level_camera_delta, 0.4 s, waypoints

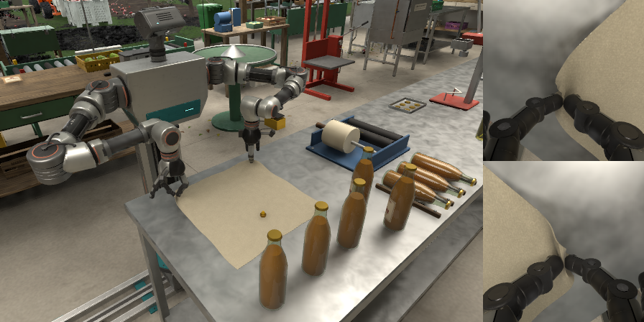R -255 695 944, 0 100 0, -100 0 9, 0, tips 0 -9 145, 23 82 143, 0 8 147, -23 82 143. L 28 696 1182, 0 100 0, -9 0 -100, 0, tips 0 9 145, 23 -85 142, 0 -8 147, -23 -81 144. Base. Camera 742, -1 51 86, 100 2 0

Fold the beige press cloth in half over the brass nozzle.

R500493500500503500500t500510496i500497502m500484493r500497502 L500493500500497500500t500490496i500503502m500516493r500501501 B500500500
